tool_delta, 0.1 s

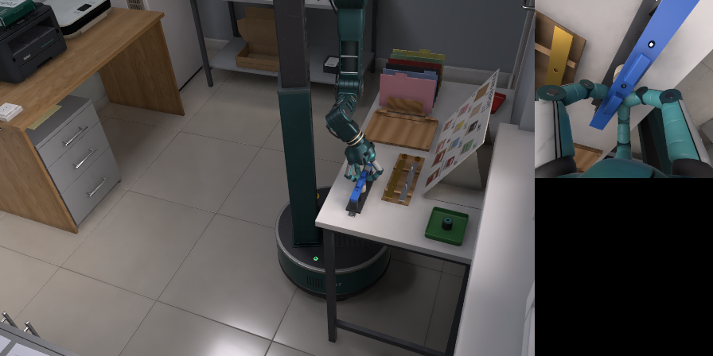R 187 1181 1278, 0 100 0, -91 0 41, 14, tips 0 -31 138, 6 4 136, -6 4 135. Base. Camera 1986, -7 67 74, 99 11 0

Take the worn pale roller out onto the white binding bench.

R499499490500500500486t500515492i484490484m516491485 B500500500
